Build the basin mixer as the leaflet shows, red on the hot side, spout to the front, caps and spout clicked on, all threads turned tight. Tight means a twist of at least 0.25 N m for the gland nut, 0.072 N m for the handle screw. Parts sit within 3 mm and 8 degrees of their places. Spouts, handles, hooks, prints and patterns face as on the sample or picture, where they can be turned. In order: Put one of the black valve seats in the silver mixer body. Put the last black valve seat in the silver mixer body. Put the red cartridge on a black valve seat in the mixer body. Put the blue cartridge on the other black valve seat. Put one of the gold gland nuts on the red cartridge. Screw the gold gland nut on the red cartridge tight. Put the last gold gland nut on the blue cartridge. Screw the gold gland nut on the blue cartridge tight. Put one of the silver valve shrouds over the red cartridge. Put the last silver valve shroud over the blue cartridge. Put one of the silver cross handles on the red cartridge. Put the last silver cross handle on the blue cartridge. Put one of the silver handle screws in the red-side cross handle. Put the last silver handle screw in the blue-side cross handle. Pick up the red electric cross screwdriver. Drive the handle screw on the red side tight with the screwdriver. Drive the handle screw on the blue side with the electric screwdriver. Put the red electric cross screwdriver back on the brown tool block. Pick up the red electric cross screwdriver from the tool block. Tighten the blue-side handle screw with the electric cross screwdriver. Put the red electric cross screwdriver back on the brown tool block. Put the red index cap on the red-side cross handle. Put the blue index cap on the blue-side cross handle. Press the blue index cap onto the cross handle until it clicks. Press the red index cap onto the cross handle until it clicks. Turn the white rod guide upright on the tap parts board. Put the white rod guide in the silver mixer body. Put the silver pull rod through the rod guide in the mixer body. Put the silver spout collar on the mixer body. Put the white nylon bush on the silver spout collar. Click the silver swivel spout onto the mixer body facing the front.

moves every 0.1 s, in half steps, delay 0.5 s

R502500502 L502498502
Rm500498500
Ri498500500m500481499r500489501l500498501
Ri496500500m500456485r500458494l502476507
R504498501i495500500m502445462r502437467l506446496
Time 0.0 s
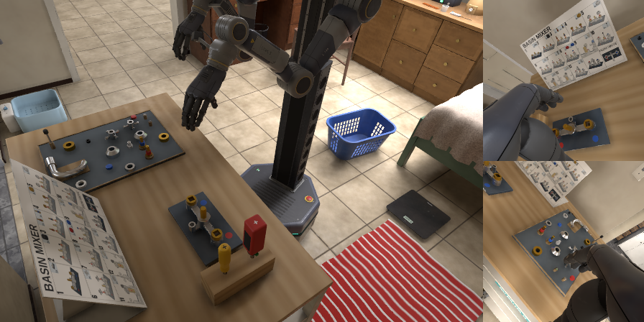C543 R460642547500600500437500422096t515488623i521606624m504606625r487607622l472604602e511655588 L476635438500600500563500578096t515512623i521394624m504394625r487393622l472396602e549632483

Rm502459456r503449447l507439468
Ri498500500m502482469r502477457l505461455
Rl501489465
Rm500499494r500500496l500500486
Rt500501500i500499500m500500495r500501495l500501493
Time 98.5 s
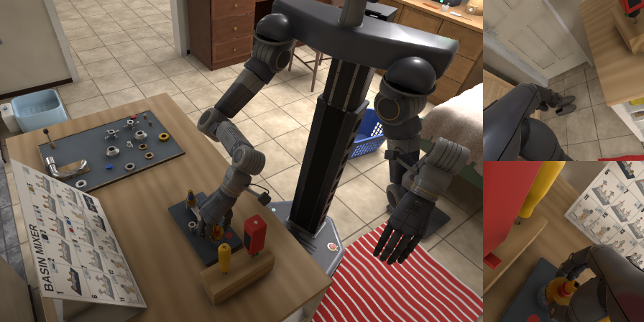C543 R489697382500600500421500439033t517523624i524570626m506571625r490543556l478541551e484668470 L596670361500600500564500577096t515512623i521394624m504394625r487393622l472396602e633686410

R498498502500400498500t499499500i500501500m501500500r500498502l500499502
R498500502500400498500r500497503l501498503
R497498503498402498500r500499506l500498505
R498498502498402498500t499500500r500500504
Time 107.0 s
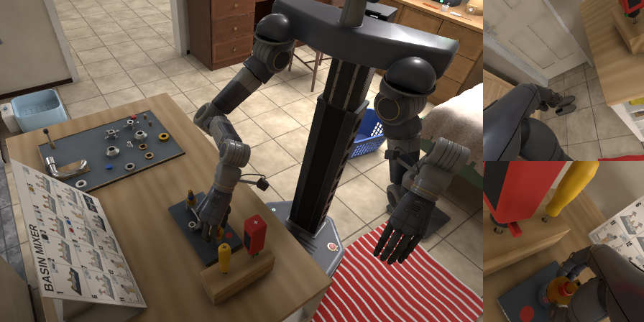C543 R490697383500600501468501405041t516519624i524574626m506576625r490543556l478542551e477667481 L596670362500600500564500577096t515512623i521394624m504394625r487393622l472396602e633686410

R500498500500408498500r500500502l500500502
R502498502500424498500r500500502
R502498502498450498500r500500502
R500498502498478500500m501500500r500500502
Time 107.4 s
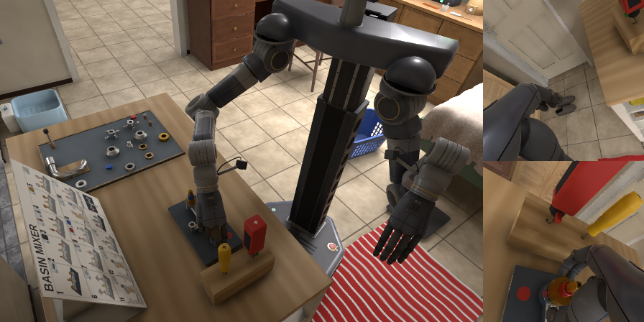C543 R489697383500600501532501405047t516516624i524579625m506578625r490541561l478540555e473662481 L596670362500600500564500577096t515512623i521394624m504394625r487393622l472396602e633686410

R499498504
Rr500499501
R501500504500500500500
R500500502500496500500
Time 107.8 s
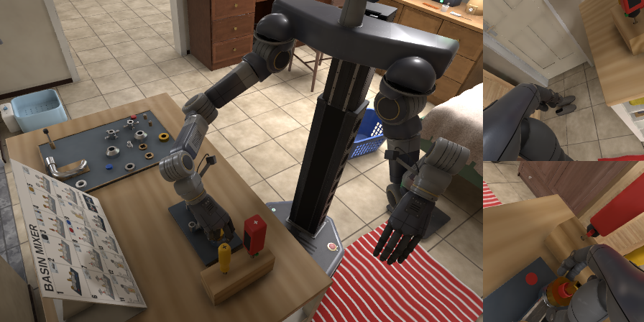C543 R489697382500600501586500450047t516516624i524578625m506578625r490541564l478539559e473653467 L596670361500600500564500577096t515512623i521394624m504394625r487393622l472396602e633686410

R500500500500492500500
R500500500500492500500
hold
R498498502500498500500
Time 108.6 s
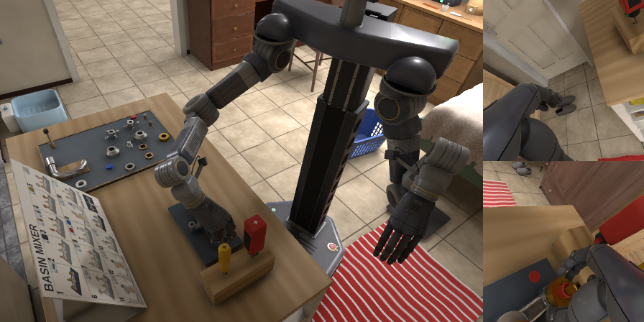C543 R489697382500600500591500459047t516516624i524578625m507578625r490540566l478539559e474652465 L596670361500600500564500577096t515512623i521394624m504394625r487393622l472396602e633686410

Rt500504500i500496500m500495500
Rt500504500i500496500m500499500
Rt500499500i500498500
Rt501508498i499497499m499495498r500500499
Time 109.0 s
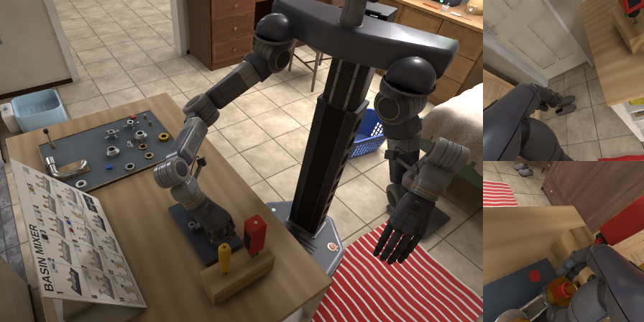C543 R489697382500600500591500459039t515520624i524574625m507574625r490540566l478539559e474652465 L596670362500600500564500577096t515512623i521394624m504394625r487393622l472396602e633686410

Rt501516497i499494499m499490497r500500497l501500498
hold
R500498502t501515497i499493499r500500497l501501497
Rr500500497
Rl500500498
Rr500500497l500500498
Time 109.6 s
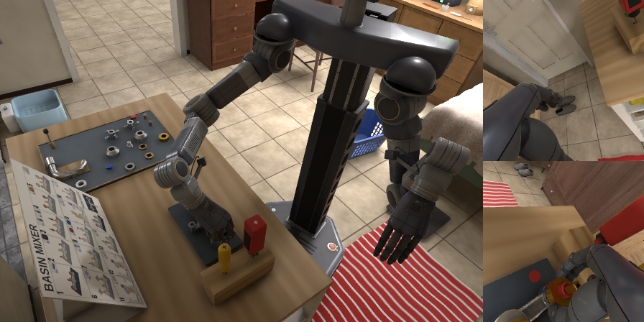C543 R489697382500600500591500459034t515522624i524570625m506571626r490540565l478539559e474652465 L596670361500600500564500577096t515512623i521394624m504394625r487393622l472396602e633686410

R500498502500504500500e496494501
R500500502500518500500r500501497l500501498e491502514
R500500502500534500500
R498500502500558500500t501517496i499492498m500490497r500501498l500501498
R498500502500578500500t500515496i499493498m500491497r500501498l500501498
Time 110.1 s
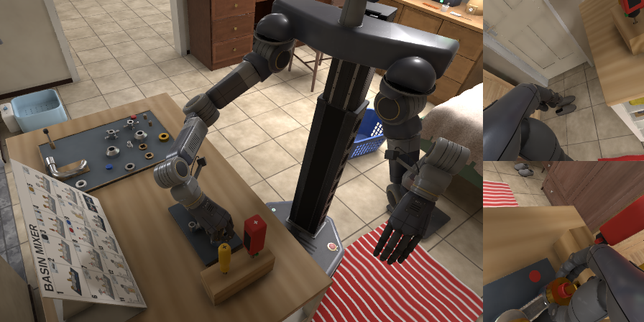C543 R489697382500600500591500459032t515523624i524570625m506571626r490540561l479540555e474652465 L596670362500600500564500577096t515512623i521394624m504394625r487393622l472396602e633686410

R498500502500588502500t500516496
R498500502500594500500t501518496i499492498m500489497r500501499
R500500502500596500500t501520495i499490498m500488496r499502499
R500500502500596500500t501517496i499492498m499489497e511522514
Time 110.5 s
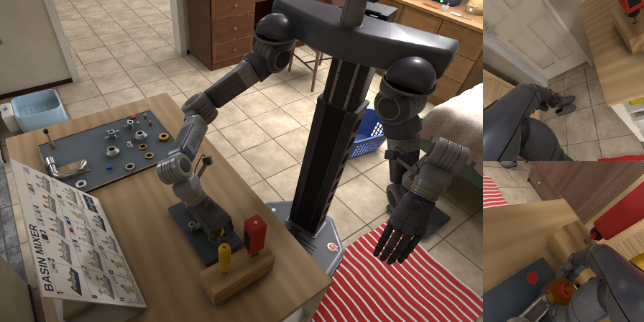C543 R489697382500600501578500437032t515523624i524570625m506571626r490541558l478541553e472655471 L596670362500600500564500577096t515512623i521394624m504394625r487393622l472396602e633686410

R498500502500596500500t502514497i499494499m499490497
R498500502500596502500t504515497i499494499
R497500503500596502500t505517496i499492498m499488496
R498498502500590500500t507519495i498491498m500488496e529504448
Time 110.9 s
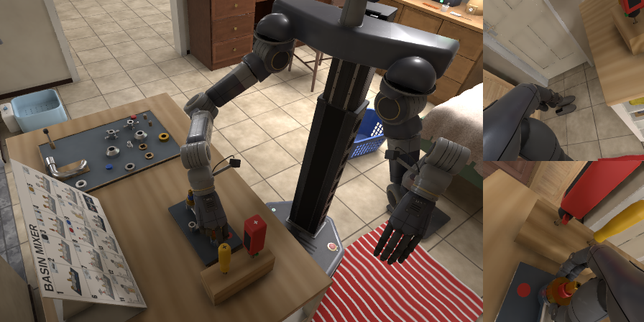C543 R489697382500600501521501402032t514523624i524569625m507571626r490542556l478542551e473663482 L596670362500600500564500577096t515512623i521394624m504394625r487393622l472396602e633686410

R498498502500576502500t508520495i497490498m500487496
R498498502500556502500t510520495
R502498502500530500500t511520495i498489497
R502498502
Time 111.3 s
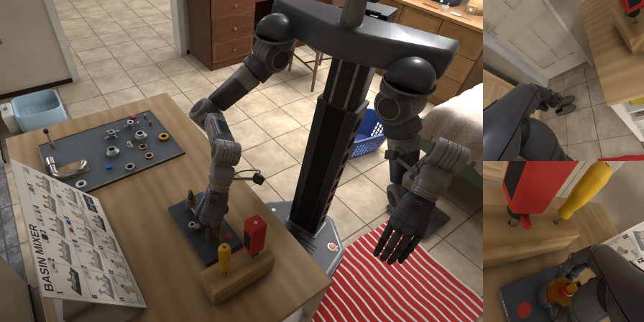C543 R489697382500600501453501412032t510524624i525570625m506571626r490543556l478542551e478667478 L596670361500600500564500577096t515512623i521394624m504394625r487393622l472396602e633686410

R502498502500502500500t514520495
hold
Rt511516497i497492498m499493498
R504498499t503505499i499497499m500498499
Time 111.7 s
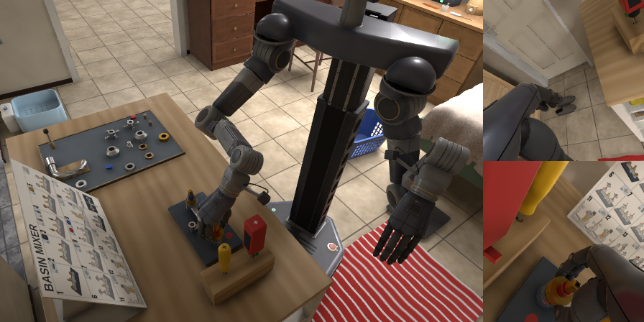C543 R489697382500600501421500439030t508524624i525570626m507569625r490543556l478542551e482667470 L596670361500600500564500577096t515512623i521394624m504394625r487393622l472396602e633686410

R504498499500496498500t499499500i500501500m500501500
R504498499500484498500t500498500i500502500m501502500
R504498499500470498500t501497500i500503500m500503500
R504500501500452500500t501496500i500504500m500504500e479498533
R501500504500438500500t504496500m500504499r500498504l501498503
R498498502500428498500t505498501i499502500m500504500r500499503l500499503
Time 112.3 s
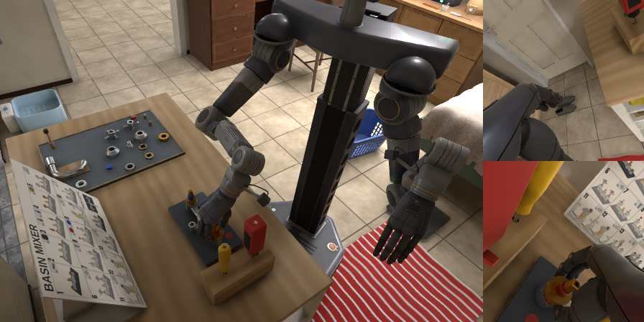C543 R489697382500600501421500439031t508524624i525571625m506569625r490543556l478542551e482667470 L596670362500600500564500577096t515512623i521394624m504394625r487393622l472396602e633686410

R498498502498426498500t505499501m500501500r500498507l501498505
R498498502498440500500i499500500r500500504l500499503e475486526
R500498502498456500500t502505500i499495500m500496500r500499506l501499505
R500498502500470498500t501506500m500495500
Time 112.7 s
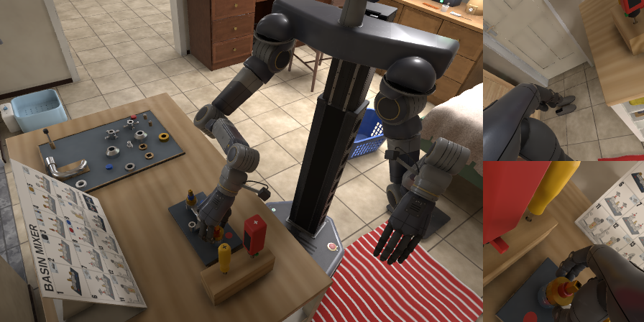C543 R489697382500600501441501419039t509520624i525574625m507574626r490543556l478542551e479667476 L596670361500600500564500577096t515512623i521394624m504394625r487393622l472396602e633686410

R498498502500482498500t501506500i500495500m500495500
R500498502500492500500t501500500i500499500m500495500
Rt500506499i500497499m499497499
Rt501520495i499490498m499491497r500500498l500500498
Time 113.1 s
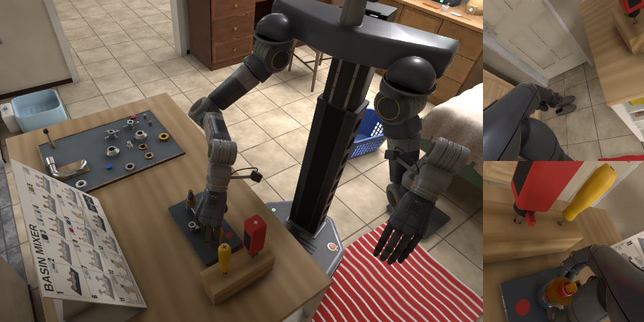C543 R489697382499600500485500401042t514518625i524575625m507575625r490541562l478539556e474664482 L596670362500600500564500577096t515512623i521394624m504394625r487393622l472396602e633686410

R501500504500502500500t503533489i498484496m499486494r500500497
R501498504500516500500t503536487i498483495m500484494l501500497
R500498502500530500500i498482495m500483494r500500497
R500498502500540500500r500500497l501501498
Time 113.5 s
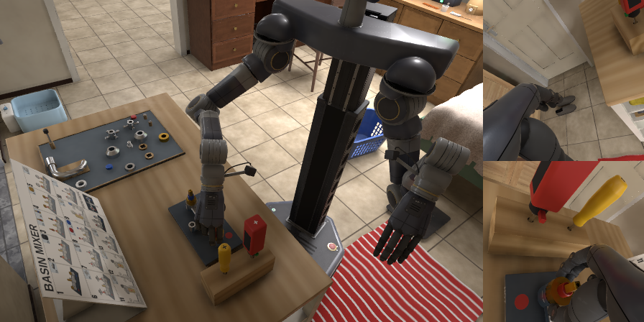C543 R489697382500600500497500400036t515521625i524572626m507571626r490540566l479539559e473664482 L596670361500600500564500577096t515512623i521394624m504394625r487393622l472396602e633686410

R498498502500544500500t507535487l501501498
R498498502500544500500t510535487m498482493r500500497l500500498
R497498503500542502500t513535487l500500498e510500479
R497498503500526502500
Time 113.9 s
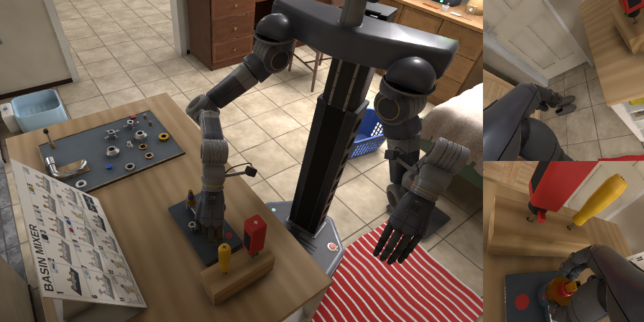C543 R489697382500600501492501400031t514524624i524571625m506570625r490540563l478539557e474664482 L596670362500600500564500577096t515512623i521394624m504394625r487393622l472396602e633686410

R497498503500510500500t516535487r500501498l500501498
R497498503500504500500
Rt518535486m499481492r500501498l500501498
hold
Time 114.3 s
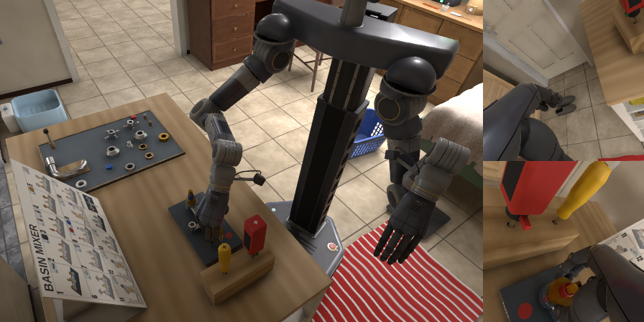C543 R490697382501600500460500409030t507524624i525568625m507571625r490540560l479540554e477667478 L597670361500600500564500577096t515512623i521394624m504394625r487393622l472396602e633686410

Rt514528492i497488497m499485495r500501499
R497498503500502500500t504510499i499496499m500495499r500500501l500500501
R497498503500500500500t499500500i500501500m500501500
R499498504500490500500t499498500i500502500m500502500
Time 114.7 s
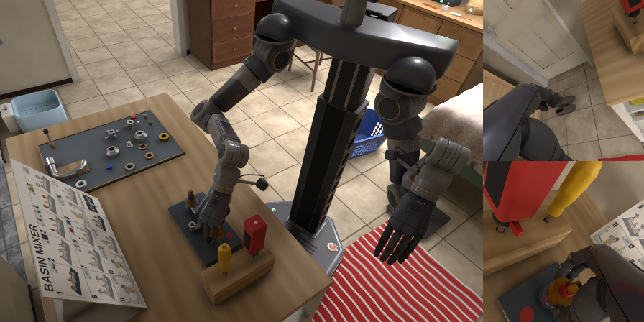C543 R490697382500600500453500412030t507524624i526568625m506571625r490541558l478541552e478667478 L596670361500600500564500577096t515512623i521394624m504394625r487393622l472396602e633686410

R501498504500480500500t499498499i500503500m500504500
R500500502500472500500t499497499i500503500m500504500
R500500502500472500500t503492500i499509500m500507500r500499503l501498503
R501498504500482500500t505494501i498506500m500503500r500498503l500499503
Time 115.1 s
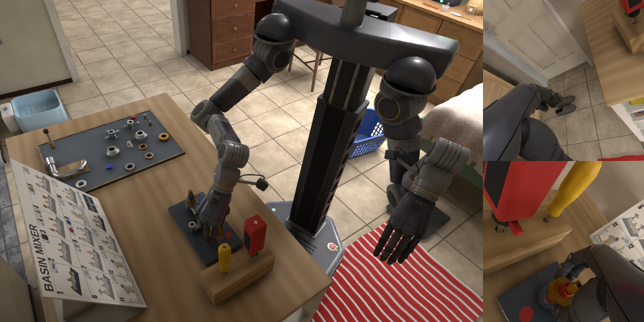C543 R489697382500600500453500412032t508523624i526569625m506571626r490541557l478541552e477666478 L596670361500600500564500577096t515512623i521394624m504394625r487393622l472396602e633686410

Rt506497501r500499506
Rt505500500l500500502
hold
Rr500500502l501500502
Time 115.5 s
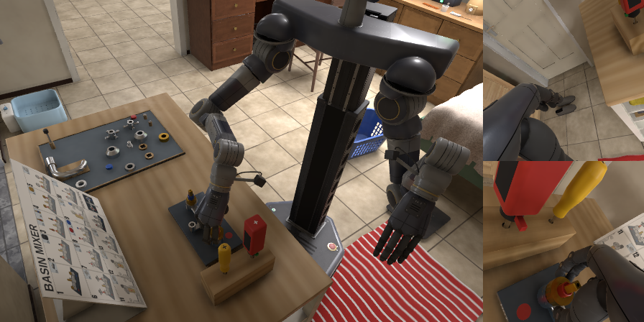C543 R489697382500600500468500405039t507520623i526573625m506576626r490541558l478541552e476666480 L596670362500600500564500577096t515512623i521394624m504394625r487393622l472396602e633686410

Rt501500500r500500502
R500500502500496498500l500500502
R500500500498490498500
R500498500498490500500t500505500i500495500m500494499l500499502
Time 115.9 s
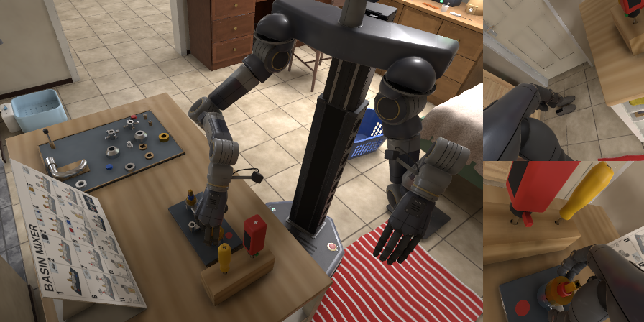C543 R489697382500600500473500404047t514516624i524578625m506578626r490540564l478540556e476666481 L596670362500600500564500577096t515512623i521394624m504394625r487393622l472396602e633686410

R502498502500496500500
Ri500495500m500494500
Rt500503500i500495500m500496500
Rt500503500i500495500m500496500
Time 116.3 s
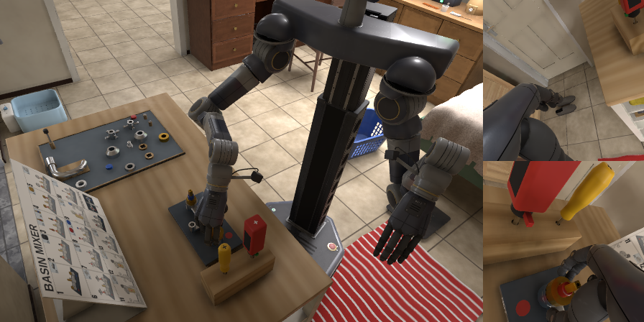C543 R489697382500600500475500403047t515516624i524578625m506578626r490540566l478540558e476666481 L596670361500600500564500577096t515512623i521394624m504394625r487393622l472396602e633686410

Rt500498500i500495500m500499500
Rt501505499i499498499m500497499
Rt502520496i499492498m500491497r500501498l501501498
Rt503531491i498487496m499486495r500500497
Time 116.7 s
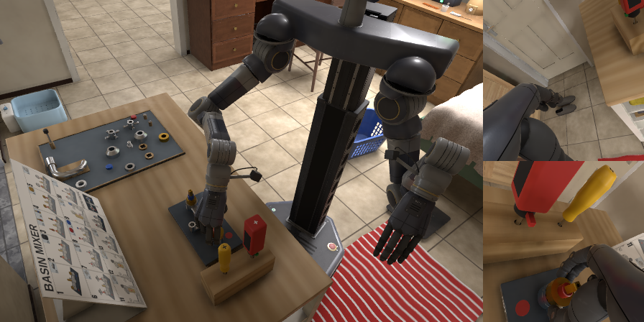C543 R489697382500600500478500402037t515520624i524572625m506571625r490540566l478539560e475666481 L596670362500600500564500577096t515512623i521394624m504394625r487393622l472396602e633686410

Ri498486496r500500497l501501497
Rt503530491i498484496m499485495r500500497
Rt504532489i498483495m500483494r500500497l500500498
Rt504534488i498482495r500500497l500500498
Rr500500497l500500498
R500498502500508500500r500500497l500501498
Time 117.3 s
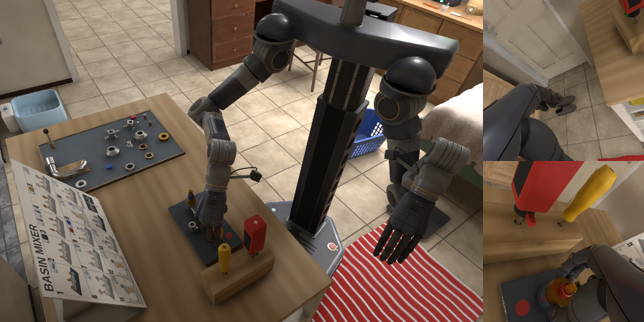C543 R489697382500600500478500402032t515523624i524570625m506570625r490540564l479540557e475666481 L596670362500600500564500577096t515512623i521394624m504394625r487393622l472396602e633686410

R500500502500524500500
R500500502500536500500m499483493r500501498l500501498e509504486
R498500502500542500500
R498500502500544500500t510534488m499482493l500501498
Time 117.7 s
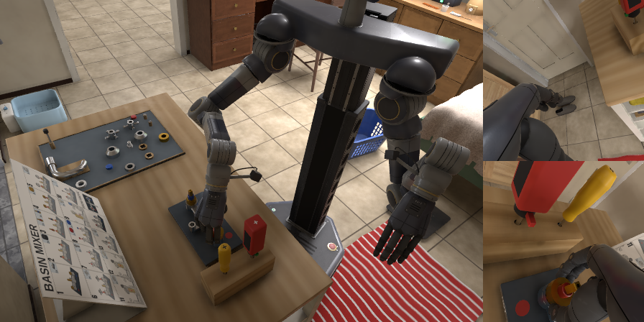C543 R489697382500600500478500402031t514523624i524569625m506569625r490540560l479540555e475666481 L596670362500600500564500577096t515512623i521394624m504394625r487393622l472396602e633686410

R497498503500546500500r499501499
R493498506500536502500
R493500506500518502500t512534488i498487496m498480492r499501499
hold
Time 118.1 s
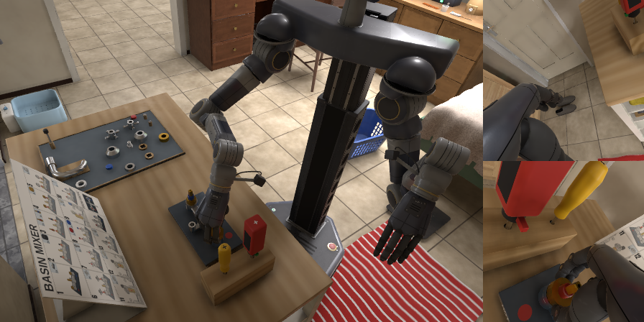C543 R490697382501600500460500408031t509523624i524568625m507570625r490540558l478541553e477666480 L596670362500600500564500577096t515512623i521394624m504394625r487393622l472396602e633686410

R492498508
Rt514534488i497488496r500502499
R494498508502496500500
R494498508502480500500e487494513
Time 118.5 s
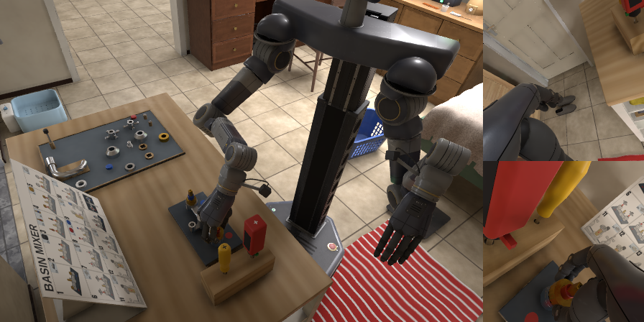C543 R490697381500600499438500422030t509523624i524565625m507571625r490542557l478542551e480667474 L597670361500600500564500577096t515512623i521394624m504394625r487393622l472396602e633686410

R492498508500478500500t507518496i498493498m499489497r500499500e485494516
Rt497500500i500499500m501500500
Rt496498500i501500500m501502500
Rt496497500i500501500m500503500
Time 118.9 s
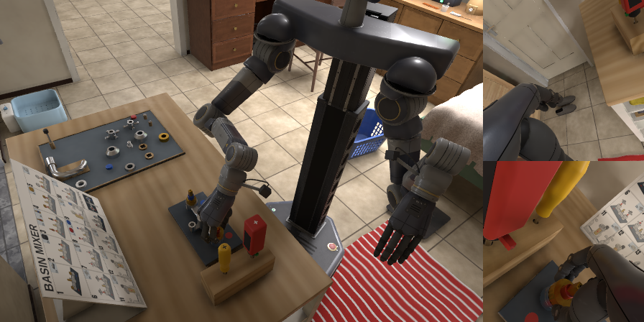C543 R490697381500600500439500421030t511523624i524566625m507571626r490543556l478542551e480667475 L596670361500600500564500577096t515512623i521394624m504394625r487393622l472396602e633686410

R497500505500500500500t498497499i500502499m500503499
Rt501494500i499507500m500506500r500499502l500499501
Rt503496500i499508500m500503500r500499504l501497503
R500498502t504498500i498507500m499501500l500499504
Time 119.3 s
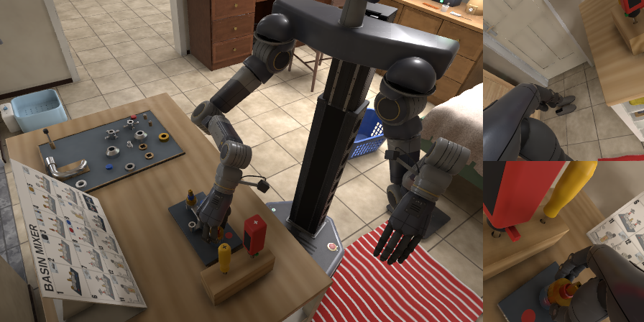C543 R490697382501600500448500415034t512521624i525568625m507572626r490542556l478542551e478667477 L596670361500600500564500577096t515512623i521394624m504394625r487393622l472396602e633686410

Rt503500500i499502500r500499506l500499503
hold
Rr500499504l501499504
Rt501501500r500500502l501499504
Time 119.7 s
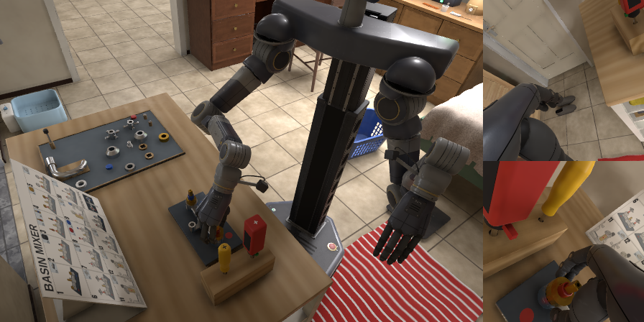C543 R489697382501600500447500415043t511517624i525573625m507577625r490541557l478541552e478667477 L596670362500600500564500577096t515512623i521394624m504394625r487393622l472396602e633686410

Rr500500502
hold
Rr500500501l500500501
R500490502
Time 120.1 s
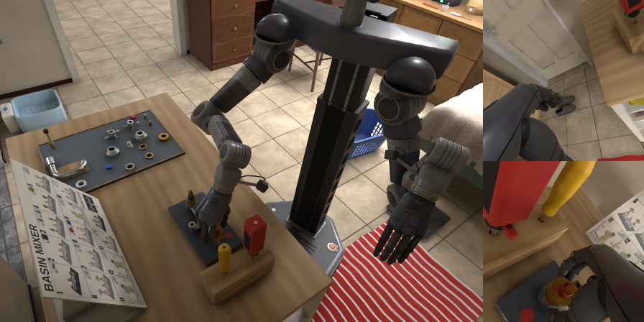C543 R489697382501600500447500415046t514516624i524577625m506577625r490540563l478540555e478667477 L596670361500600500564500577096t515512623i521394624m504394625r487393622l472396602e633686410

R498472502
R499452504
R499434506500498500500
R489432525500496500500t500495500i500505500m500505500
R472444556500492500500e472486539
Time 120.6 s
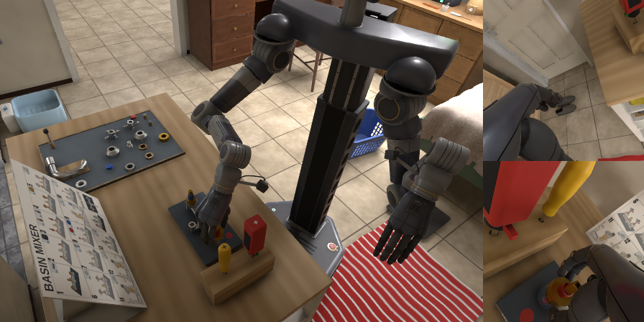C543 R489697382501600500448500415045t515517624i524577625m506577625r490540566l479539559e478667477 L596670361500600500564500577096t515512623i521394624m504394625r487393622l472396602e633686410

R457464581500490500500e473500570
R452486595502488500500e485516589
R450498597502486500500e497524597
R450500595500486500500e504524600
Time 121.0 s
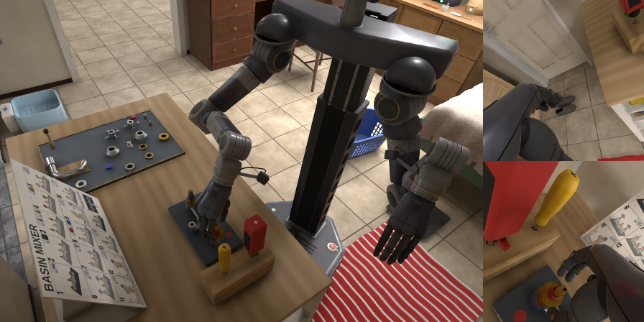C543 R489688382501600499448500415045t515517624i524577625m506577625r490540566l478539560e476663475 L596670361500600500564500577096t515512623i521394624m504394625r487393622l472396602e633686410

R450500595500486500500e512520598
R450500597502484500500
R450500597502484500500
R450500595500484500500
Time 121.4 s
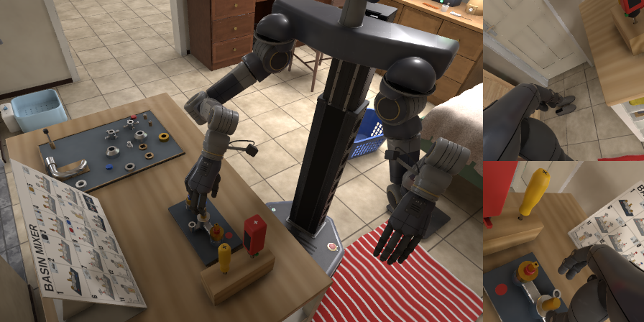C543 R480680400500600500455500411054t515512624i524582625m506582625r490540566l478539560e472665494 L596670362500600500564500577096t515512623i521394624m504394625r487393622l472396602e633686410

R450498595500484500500
R450498597500484500500e530500569
R450500597502484500500e527496564
R450500595502484500500e524494554
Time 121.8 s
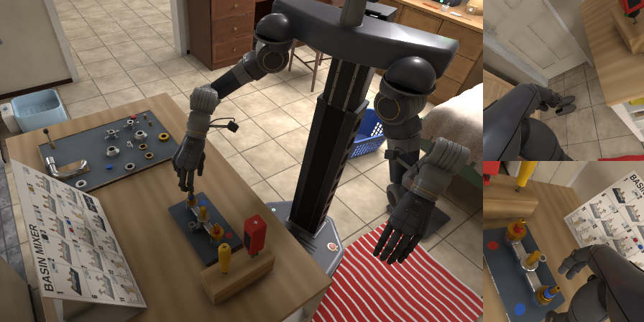C543 R469680421500600500466500406055t515512624i524582625m506582625r490540566l478539560e476670515 L596670362500600500564500577096t515512623i521394624m504394625r487393622l472396602e633686410

R450500595500484500500e523492546
R450500595500484502500
R450500597502484502500
R450500597502484500500
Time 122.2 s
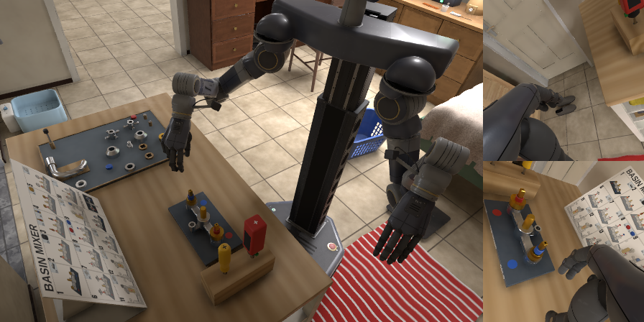C543 R459680439501600499476499403055t515512624i524582625m506582625r490540566l478539560e482671527 L596670362500600500564500577096t515512623i521394624m504394625r487393622l472396602e633686410

R450500595500486500500
R452502595500486500500e498474529
R453512593502486500500e498474527
R453526591502486500500e498480519
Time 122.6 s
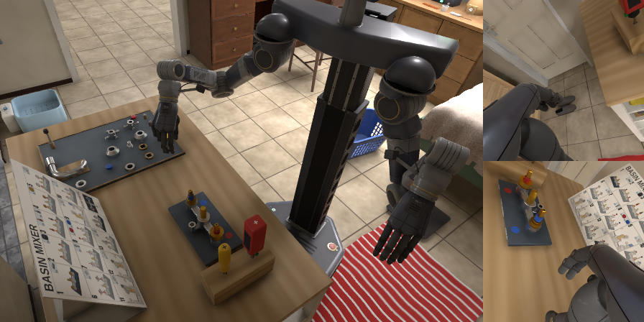C543 R446680463500600499489499401055t515512624i524582625m506582625r490540566l478539560e489669539 L596670362500600500564500577096t515512623i521394624m504394625r487393622l472396602e633686410

R461544574500488502500e500492510
R475562551500490502500e507504503
R488566529502492500500
R497556513502494500500
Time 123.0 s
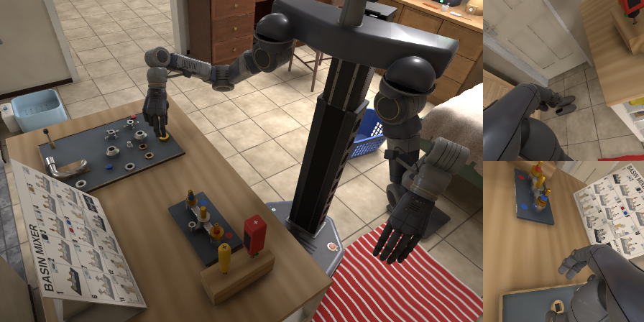C543 R437680481501600499499499400055t515512624i524582625m506582625r490540566l478539560e489666544 L596670362500600500564500577096t515512623i521394624m504394625r487393622l472396602e633686410

R500538502500496502500
hold
R502502500
hold
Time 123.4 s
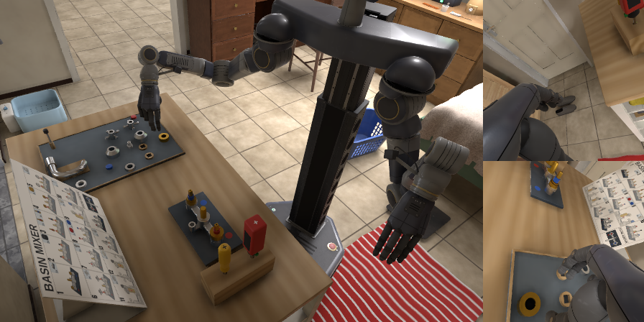C543 R428692498501600499508499400055t515512624i524582625m506582625r490540566l478539560e490664546 L596669362500600500564500577096t515512623i521394624m504394625r487393622l472396602e633686410

hold
hold
hold
R504498499
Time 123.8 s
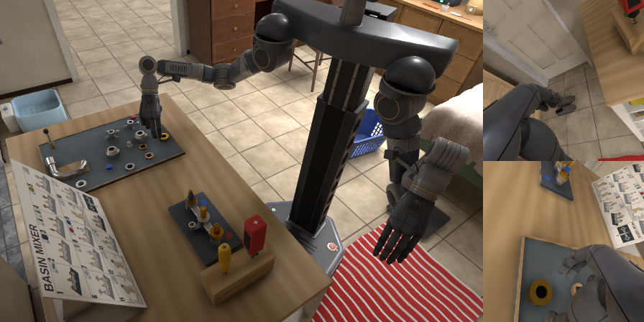C543 R427699498501600500511500401055t515512624i524582625m506582625r490540566l478539560e491666545 L596670362500600500564500577096t515512623i521394624m504394625r487393622l472396602e633686410

hold
R504498499
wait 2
R513510503
R522522505
R520530506
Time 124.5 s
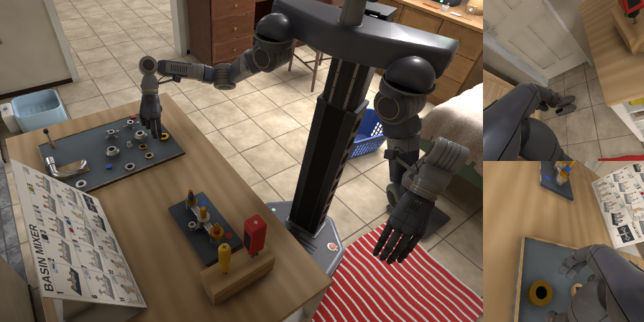C543 R428698498501600500511500401055t515512624i524582625m506582625r490540566l478539560e491666545 L596670362500600500564500577096t515512623i521394624m504394625r487393622l472396602e633686410

R513534503500500502500
R507530503
R502522502
R502510502
hold
